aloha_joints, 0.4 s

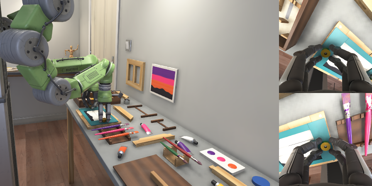R joints -34 -35 56 85 50 -135 -170, 331 -30 39, 0 0 -100, -26 -96 0, 17, tips 18 -16 147, 18 17 147, -18 17 147, -18 -17 147. L joints -2 -61 80 77 41 -119 168, 331 186 40, 0 0 -100, 58 -82 0, 17, tips 19 16 147, 18 -17 147, -18 -17 146, -18 17 147. Torso joints 735. Base. Camera 4 -924 419, 49 84 -25, 87 -49 7
[-0.043, -1.056, 1.394, 1.348, 0.709, -2.082, 2.935, 0.13, 0.019, 0.016, 0.147, 0.018, -0.017, 0.147, -0.018, -0.017, 0.146, -0.018, 0.017, 0.147, -0.591, -0.603, 0.973, 1.486, 0.881, -2.364, -2.972, 0.14, 0.018, -0.016, 0.147, 0.018, 0.017, 0.147, -0.018, 0.017, 0.147, -0.018, -0.017, 0.147, 0.735, 0.000, 0.000, 0.000]

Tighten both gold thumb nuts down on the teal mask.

[-0.044, -1.056, 1.394, 1.349, 0.709, -2.083, 2.932, 0.03, 0.019, 0.009, 0.147, 0.018, -0.009, 0.147, -0.018, -0.011, 0.146, -0.018, 0.010, 0.147, -0.591, -0.604, 0.973, 1.486, 0.881, -2.363, -2.969, 0.02, 0.018, -0.009, 0.147, 0.018, 0.008, 0.147, -0.018, 0.008, 0.147, -0.018, -0.010, 0.147, 0.735, 0.000, 0.000, 0.000]
